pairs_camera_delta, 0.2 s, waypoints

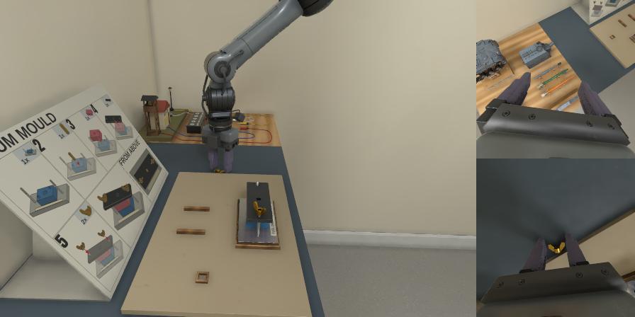R -52 22 868, -2 89 45, 88 23 -41, 39. L 31 202 10, -58 48 66, 66 -20 73, 94. Base. Camera 432, 2 -89 -45

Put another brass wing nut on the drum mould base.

R: position x=-2 y=+8 z=+2 rotation rx=+0.0 ry=+0.6 rz=+0.3 | L: position x=+0 y=+0 z=+0
